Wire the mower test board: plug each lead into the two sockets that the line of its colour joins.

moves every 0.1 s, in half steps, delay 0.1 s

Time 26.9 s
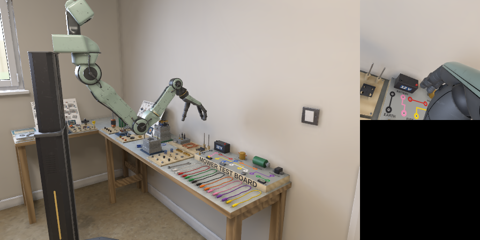C514 R520597663500600500596500528115t519487648i527625649m505626650r484626645e438598620

hold
Rm500498500
Ri497500500m500477498r500488501
Ri495500500m501448482r500451492
Ri493500499m502437455r502430465
Rm502455450r503442438
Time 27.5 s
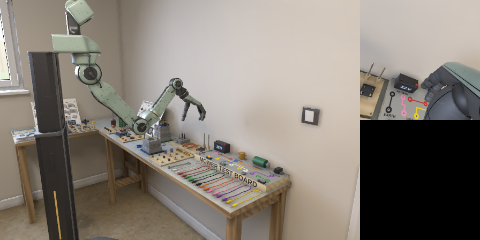C514 R521597663500600500596500528091t519487648i522623649m506571629r483574634e438598620

Rm502481466r503474446
Rm501496487
Rm500499493r500500492
Ri500501500m500500494
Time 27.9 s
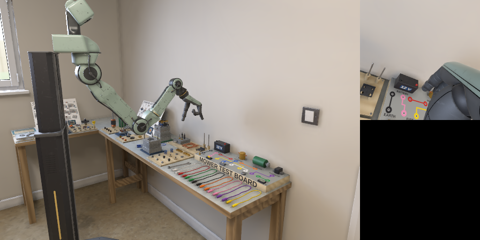C514 R520597663500600500596500528081t520487647i520621650m508553594r486548581e438598620

R490504506500494500500t500503501i500497500
R474510518501482502500t500507501i500493500
R453520534502470503500t500510501i500491500
R432526546504460502500t500511500i500491500
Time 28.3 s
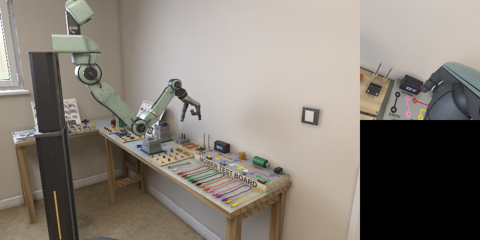C514 R515599667499600501591501541069t520494649i520613650m508553590r486548580e435600619

R419532556505454504500t500510500i500490500
R413534560505452504500t500510500i500490498
R409536562505452504500t500510500i500490492
R407536563503452505500t500510495i501490486
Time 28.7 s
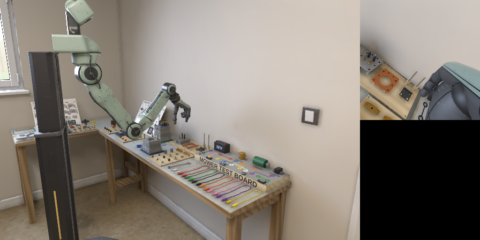C514 R496607681497600503571501570049t520507649i520599647m508553590r486548580e426606618

R409536562504452507500t501511488i502491484
R410536564506450506500t501509484i502491489
R411536561506450506500t501507486i501491495
R418534557506454506500t501507491i501490499
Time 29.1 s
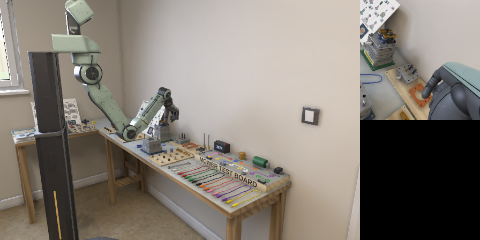C514 R476614695492600503540500592030t521521633i522586631m508553590r486548580e419609619

R434526545503462505500t501509496i501490500
R453518534502472503500t501510499i501495500
R474510518504482502500i501494500
R491504505t500506500
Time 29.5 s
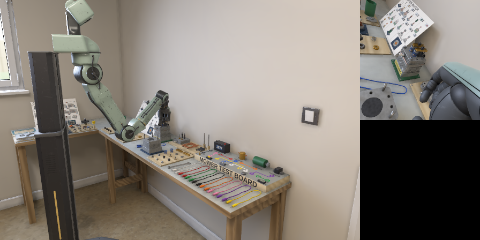C514 R464619702490599503519499598014t522531629i524577631m508553589r486548580e417609621

R500500500t500507500i500496500
Rt500500499i500497499r500500499
Rt500497499i500499499
Rt500499500
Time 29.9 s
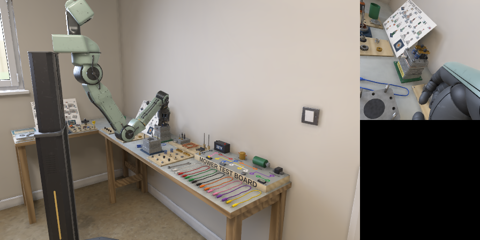C514 R464619702489599503518499598009t522534629i524573630m508553589r486548580e417609621

Rt500503500
Rt500504500
Rt500503498i500497499
R490500511497496502500t501510496i502490496m500500497r500501497
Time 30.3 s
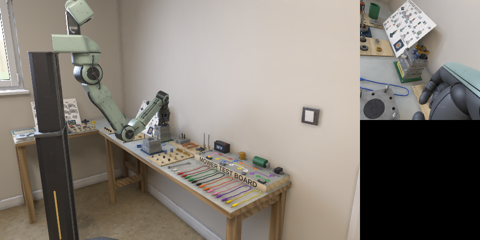C514 R464619702489599503518499598006t522537628i524573630m508553589r486548579e417609621

R473500528494488506500t500502501i500501501m500500501r500500501
R451502551493480511500t500503499i500498499m500500499r500500499
R432506572490474515500t499497502i499506502m500500502r500500502
R418512585489472516500
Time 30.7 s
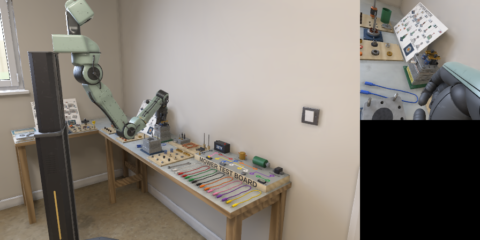C514 R454620712482598495504506600001t523542627i524570629m508553589r487548579e418605629

R411516589489470516500m500500501
R415524584489470516500
R426532575490474515500
R436538565493476516500
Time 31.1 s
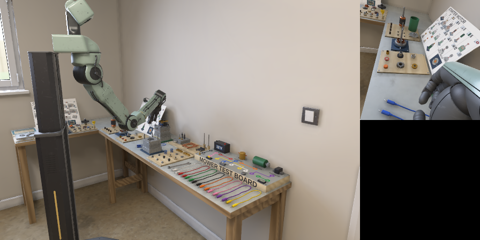C514 R435625730472594481481514597004t522540629i524573630m508553590r486549580e418596644

R450542549494480513500
R465548538495484510500
R472550531496484509500
R479548522498486508500
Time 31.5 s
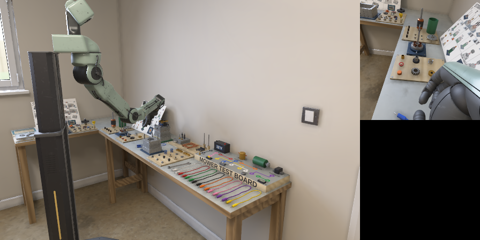C514 R426635739467590471465517592004t522540629i524573630m508553590r486549580e418587654

R488546514497490507500
R494534506498494504500
hold
R502502499502500499500
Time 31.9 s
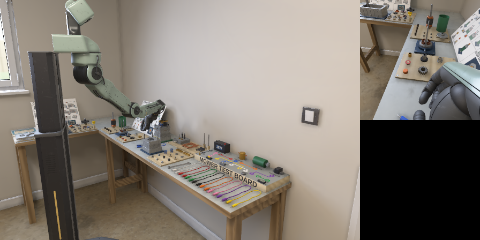C514 R424642741466588467459518590004t522540629i524573630m508553590r486549580e419582659

hold
hold
R500506500
R500518500e499520498
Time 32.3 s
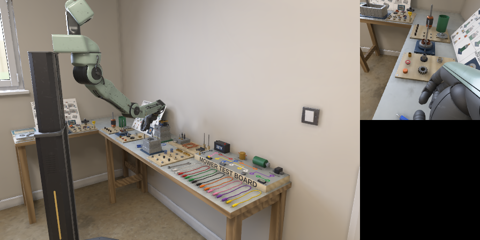C514 R424642741466588467459518590004t522540629i524573630m508553590r486549580e419582658

R500534500e499538498
R500546500e500546500
R500552500e500542500
R500546500e500540500
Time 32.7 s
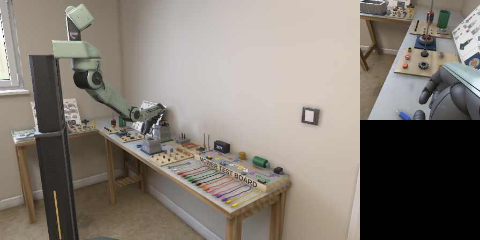C514 R424652741466588467460518590004t522540629i524573630m508553590r486549580e419591658

R500540500e500540500
R500538500e500542500
R500542500e499544498
R500536500e499544498
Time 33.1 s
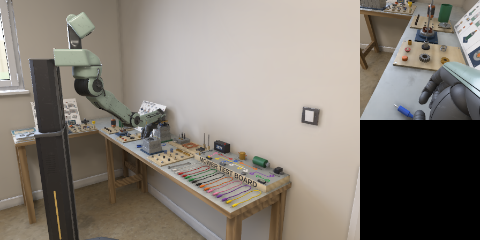C514 R424662741466588467460518590004t522540629i524573630m508553590r486549580e419600659

R500522500e499538498
Re499518498
hold
hold
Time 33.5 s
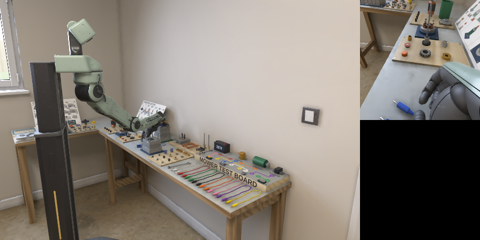C514 R424664741466588468460518590004t522540629i524573630m508553590r486549580e419605658

hold
hold
R495512496
R493522492
R496526493
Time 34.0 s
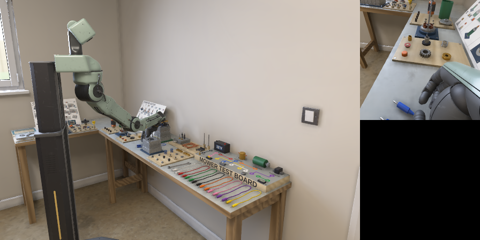C514 R423666740466588467459518590004t522540629i524573630m508553590r486549580e418606658

R500524496
R501524497
R501518497
R501510497
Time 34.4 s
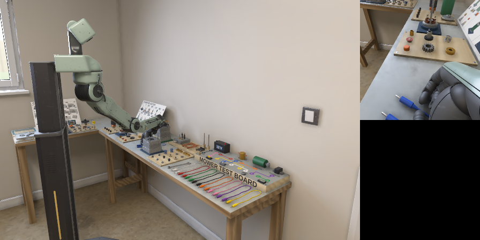C514 R423671740466588467459518590004t522540629i524573630m508553590r486549580e419606658

hold
Ri499500501
Ri499500502
R501506497t500503500
Rt500505500i500497501
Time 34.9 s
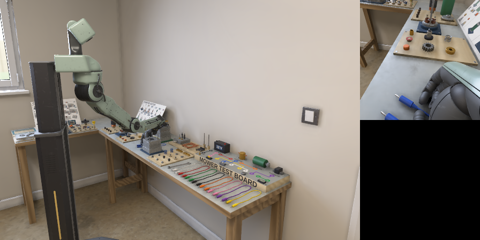C514 R423671740466589468459517590004t522539629i524573630m508552590r486549580e419607657

Ri500496501
Rt500504500i500496500
Rt500503500i500496501
Rt500503500i500496501
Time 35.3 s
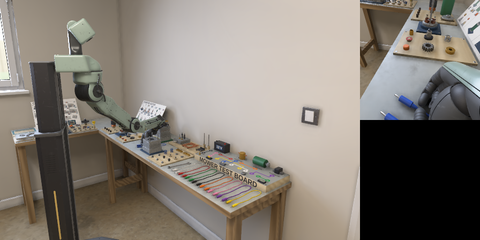C514 R423671740466589468459517590000t522545629i524569630m508552590r486549580e419607657

Rt500503500i500496500
Rt500504500i500495500
Rt500504500
R501508497t500505499i501495499
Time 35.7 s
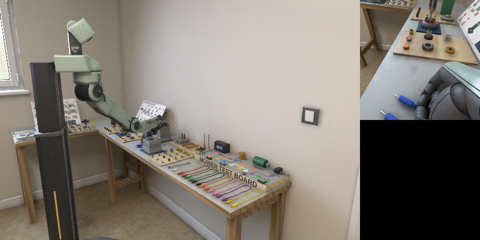C514 R423671740466589468460517590000t522547629i525565631m508552590r486549580e419606657

Rt501504498i501496498m500500499r500500499
Rt501507496i501493496m500500496r500500496
Rt502510494i502490494
Rm500500496r500500496
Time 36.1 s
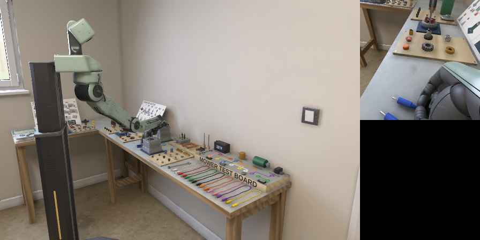C514 R423671740466589468459517590000t522548629i525564631m508553586r486549577e419606658

R500506496i502491495m500500496r500500497
R498494497t501510495m500500496r500500497
R498478497m500500496r500501497
R499466498t500508495i500492495m500500496r500501497
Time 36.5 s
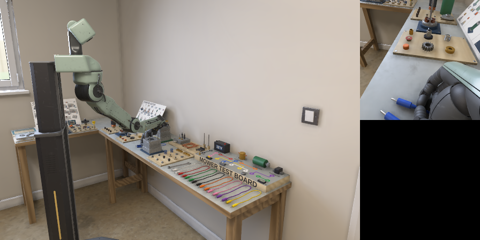C514 R423670739466588468460517590000t523548629i526564631m508553582r486549573e418607657

R499468498t500506497i500494497m500500496r500501497
R500482500t500505497i500495497m500500497r500501497
R500494500m500501498
Rr500501498
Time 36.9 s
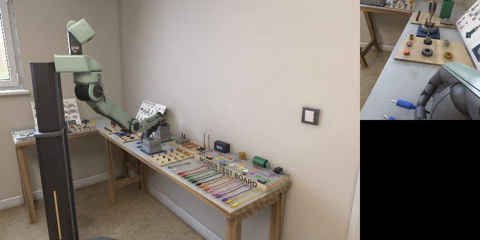C514 R423665739467589468460518590000t522548629i525565631m508553577r486550569e418608657

hold
R500496500t501506497i501494497r500501500
R500474500504504502500t501510495i502491495m500500501r500500501
R498448501507508503500t502513493i503488493
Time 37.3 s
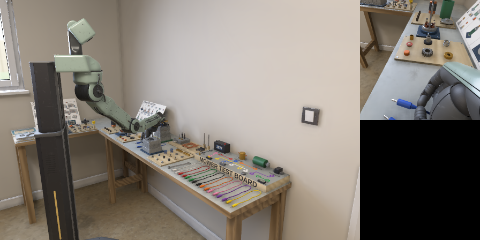C514 R423664739466588468460517590000t522548629i525565631m508554577r486551568e418608656

R496422500509510504500t502514492i503487492m500500499r500500499
R493404500512514504500t502516490i503484490
R488392503513516506500t503519488i504482488
R482380504513518506500t503521486i504480486
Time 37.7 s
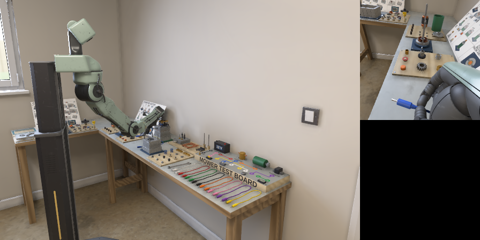C514 R422646740461590479468508595000t522548629i525564631m508554576r486551568e417613651

R475372508516520507500t504523484i505478484
R469372510516520507500t504526482i505477482
R466374509516520507500
R464374510516520507500
